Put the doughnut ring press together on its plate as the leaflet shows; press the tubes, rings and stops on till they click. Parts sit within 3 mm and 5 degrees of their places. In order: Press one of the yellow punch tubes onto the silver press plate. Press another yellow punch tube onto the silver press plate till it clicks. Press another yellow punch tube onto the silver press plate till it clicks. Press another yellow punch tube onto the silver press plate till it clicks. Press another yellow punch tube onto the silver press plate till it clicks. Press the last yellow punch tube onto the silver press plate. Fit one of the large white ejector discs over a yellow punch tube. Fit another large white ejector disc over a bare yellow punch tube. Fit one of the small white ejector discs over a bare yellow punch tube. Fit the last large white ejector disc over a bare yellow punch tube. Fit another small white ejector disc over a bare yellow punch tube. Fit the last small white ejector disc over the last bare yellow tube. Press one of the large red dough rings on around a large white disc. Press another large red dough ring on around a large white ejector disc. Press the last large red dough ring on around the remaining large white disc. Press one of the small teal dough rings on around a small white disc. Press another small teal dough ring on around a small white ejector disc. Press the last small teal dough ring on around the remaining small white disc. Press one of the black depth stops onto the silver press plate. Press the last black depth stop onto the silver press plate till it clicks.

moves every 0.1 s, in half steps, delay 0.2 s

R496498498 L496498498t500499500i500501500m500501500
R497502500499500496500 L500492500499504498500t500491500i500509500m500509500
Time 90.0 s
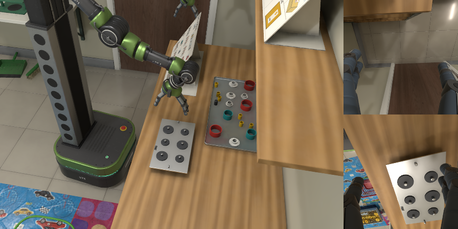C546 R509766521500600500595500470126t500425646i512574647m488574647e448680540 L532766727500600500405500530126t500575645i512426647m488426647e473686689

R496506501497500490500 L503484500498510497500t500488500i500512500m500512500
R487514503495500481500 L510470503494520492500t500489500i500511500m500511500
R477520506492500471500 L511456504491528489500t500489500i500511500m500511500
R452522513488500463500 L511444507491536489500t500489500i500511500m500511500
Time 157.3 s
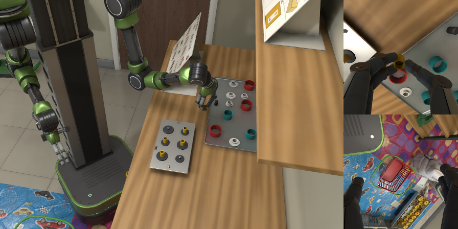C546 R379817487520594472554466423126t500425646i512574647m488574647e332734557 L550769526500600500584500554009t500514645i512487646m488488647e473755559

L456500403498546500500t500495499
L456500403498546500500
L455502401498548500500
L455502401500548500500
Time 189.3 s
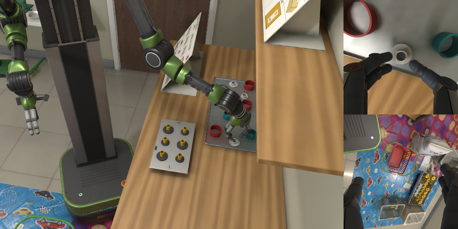C546 R361769493511594467529466411126t500425646i512574647m488574647e335687572 L585784496500600500600500509029t500523646i512478646m488478646e495700530

L500534496
L498530496
L498524496t500496500i500504500m500504500
L501516497t500495500
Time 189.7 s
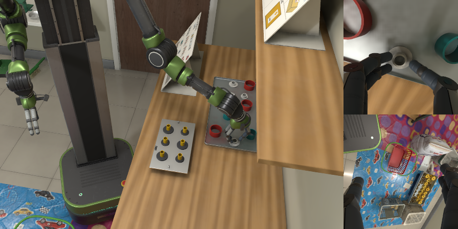C546 R361769493511594467529466411126t500425646i512574647m488574647e335687572 L585789496500600501600500509029t500523646i512478646m488478646e498698529

L499512498t500495500i500504500m500505500
L499508498t500500499i500499500m500504500
Lt500497499i500501500m500501500
Lt500494498i500503499m500503499
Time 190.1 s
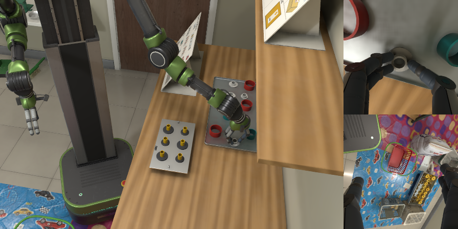C546 R361769493511594467529466411126t500425646i512574647m488574647e335687572 L585791495500600500600500509023t500521646i512480646m488481646e500697528

Lt500491498i500505499m500504499
hold
L497504499
L497488497
L497464497
L493432494500502500500
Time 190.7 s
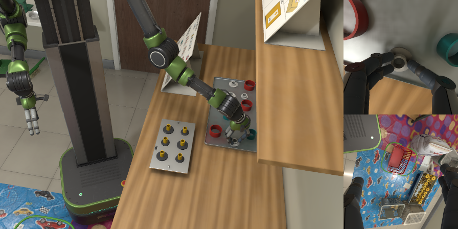C546 R361769493511594467529466411126t500425646i512574647m488574647e335688572 L585791495500600500600500509022t500520646i512480646m488482646e500697528

L481410491500506500500
L448412482500512500500
L414426470500520500500
L385452459501526502500
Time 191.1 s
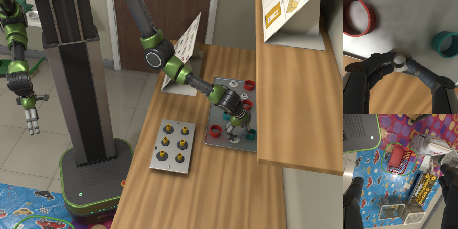C546 R361769493510594467529466411126t500425646i512574647m488574647e335688572 L584782495500600500600500508022t500520646i512480646m488481646e494701531

L372470454501528502500
L367488452501530502500
L367496452500530500500
L364502451500532500500
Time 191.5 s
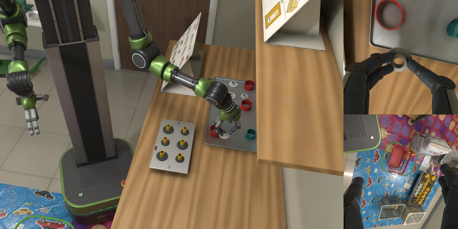C546 R361769493510594467529466411126t500425646i512574647m488574647e335688572 L568771490500600500600500495022t500520646i512480646m488481646e479706536

L364502451500532500500
L365504453499532503500
L367504452499530503500
L367504452499530503500
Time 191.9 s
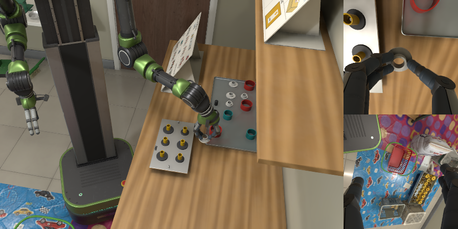C546 R361769493510594467529466411126t500425646i512574647m488574647e335688572 L544770482501600501597499477022t500520646i512480646m488481646e465709543

L367506452501530502500
L367508452501530502500
L375512455500530500500
L398518462498524501500
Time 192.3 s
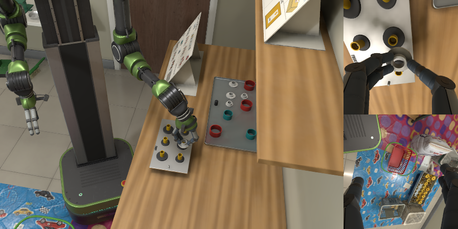C546 R361769493510594467529466411126t500425646i512574647m488574647e335688572 L524770475501600500592500461022t500520646i512480646m488481646e458709551

L427522474499516503500
L460518485499508503500
hold
hold
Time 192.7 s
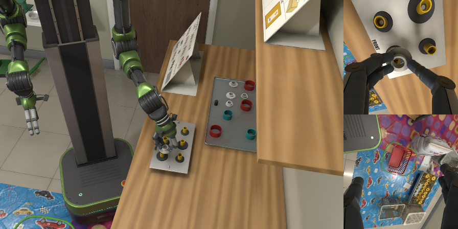C546 R361769493511594467529466411126t500425646i512574647m488574647e335688572 L503773468501600500584499446022t500520646i512480646m488481646e456709555

hold
hold
L500506496
L501510493
L501512493
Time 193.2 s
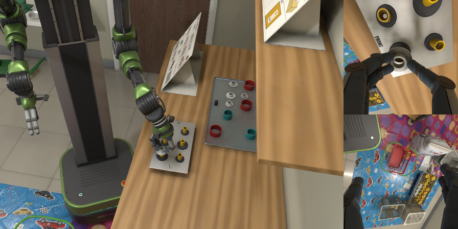C546 R361769493511594467529466411126t500425646i512574647m488574647e335688572 L501774467500600500584500445022t500520646i512480646m488481646e456709555

L500512496
L499514498
L499516498
L499522498
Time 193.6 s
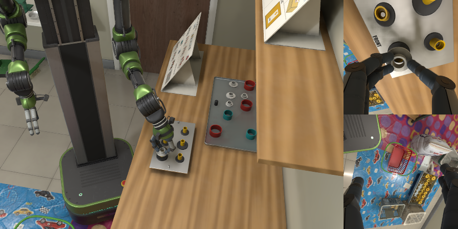C546 R361769493511594467529466411126t500425646i512574647m488574647e335688572 L501775466500600500584500445022t500520646i512480646m488481646e457709554

L498526496
L498528496
L498526496
L499518498
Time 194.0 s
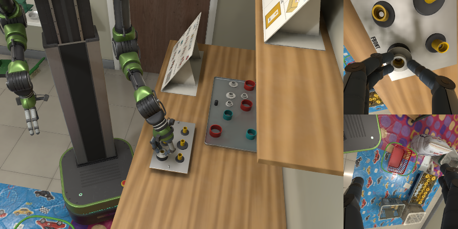C546 R361769493511594467529466411126t500425646i512574647m488574647e335688572 L501778466500600500584500445022t500520646i512480646m488481646e457709554

L499512498t500495498i500504499m500504499
L499508498t500498500i500501500m500501500
Lt500501500i500499500m500499500
Lt500502500i500498500m500498500
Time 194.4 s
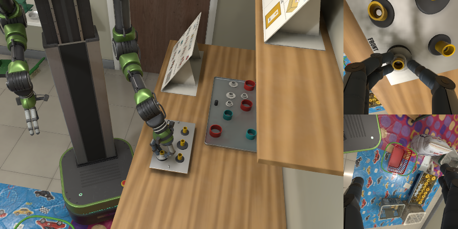C546 R361769493511594467529466411126t500425646i512574647m488574647e335688572 L501781466500600500584500445022t500520646i512480646m488481646e457709554

L498504496t500504500i500496500m500496500
Lt500504500i500496500m500496500
Li500496500m500496500
hold
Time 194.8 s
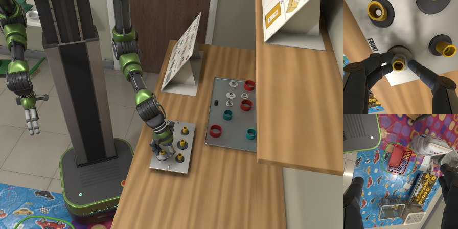C546 R361769493511594467529466411126t500425646i512574647m488574647e335688572 L501782467500600500584500445025t500521646i512479647m488480647e457709554

Li500497500m500498500
Lm500498500
L499500498
L499484498
L500468500t500499499i500503500m500502500
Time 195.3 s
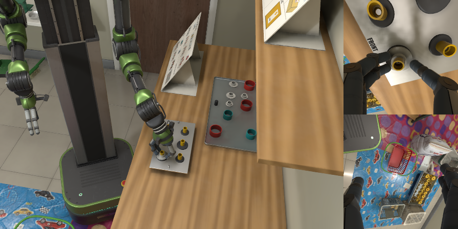C546 R361769493511594467529466411126t500425646i512574647m488574647e335688572 L501782466500600500584500445033t500524646i512474646m488476646e457709553

L505458506500498500500t500496499i500502500
L514458522502494499500t500499499i500503500
L531466550502488499500t500498500i500501500
L550476576500480500500t500501500i500502500
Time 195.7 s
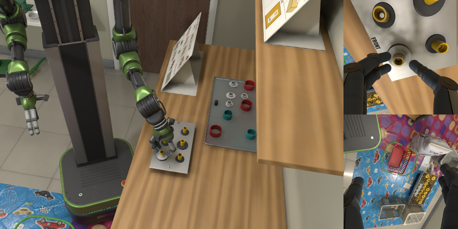C546 R361769493511594467529466411126t500425646i512574647m488574647e335688572 L502777467500600500584500445029t500522645i512475646m488477646e457709555

L561486598500474500500
L569494605500472500500
L572498608502472499500
L576500606502470499500
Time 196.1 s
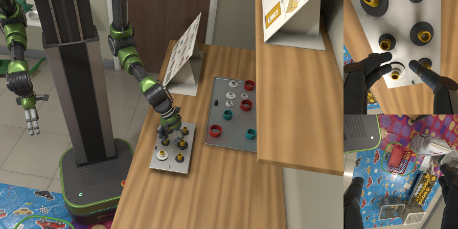C546 R361769493511594467529466411126t500425646i512574647m488574647e335688572 L510772481500600500590500456029t500523645i512477646m488477646e453709560

L580502605502470499500
L581502604502470499500
L584502600501470497500
L588502599501470497500
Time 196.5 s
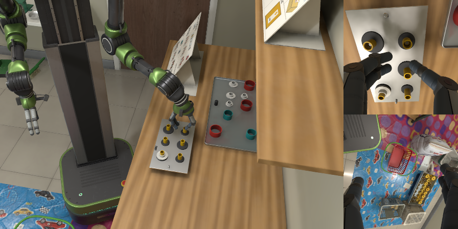C546 R361769493511594467529466411126t500425646i512574647m488574647e335688572 L523772499499600500596501472029t500523645i512478646m488477646e446708562

L590502598501472497500
L591502595502472499500
L593504594504472498500
L594506594504470498500
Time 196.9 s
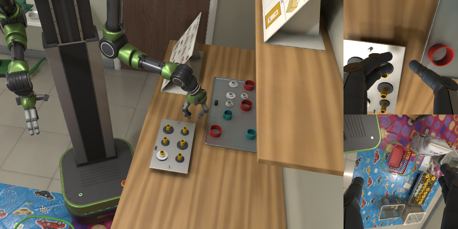C546 R361769493511594467529466411126t500425646i512574647m488574647e335688572 L538772517499600499599500489029t500523645i512478646m488477646e444708557

L593508594502470499500
L591510595502470499500
L589510596502470499500
L588512599502470499500
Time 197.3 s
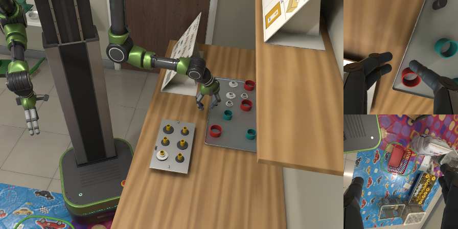C546 R361769493511594467529466411126t500425646i512574647m488574647e335688572 L554773534499600499600501507029t500523645i512478646m488477646e452709551

L586512600502470499500
L583512603502472499500
L578510605502472499500
L572510608502472499500
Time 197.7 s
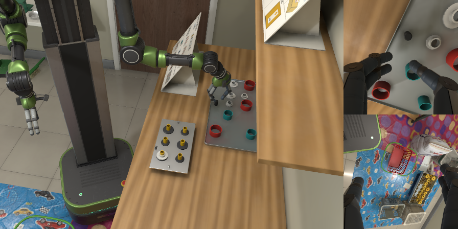C546 R361769493511594467529466411126t500425646i512574647m488574647e335688572 L569775551499600499597501524029t500523645i512478646m488477646e466709549

L569512610502470499500
L566512613502470499500
L562512615502470499500
L559514616502472499500
